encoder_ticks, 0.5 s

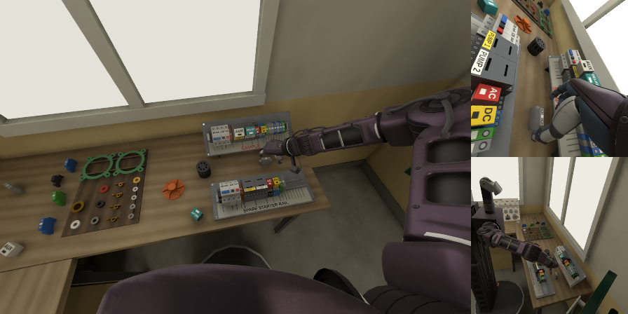R joints 98 33 -144 96 26 -3 52, 505 -102 103, 18 -6 -98, 36 93 1, 44, tips 12 0 104, 13 78 106, 5 37 62, -8 34 56, -18 33 50. Torso joints 716. Base. Camera 122 4 666, 56 5 -83, 8 -100 0
3158,2421,409,3144,2348,2015,2636,44,12,0,104,13,78,106,5,37,62,-8,34,56,-18,33,50,716,0,0,2048

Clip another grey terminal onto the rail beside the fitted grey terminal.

3125,2350,398,2941,2088,2303,2761,44,12,0,104,13,78,106,5,36,62,-8,34,55,-18,33,50,716,0,0,2048
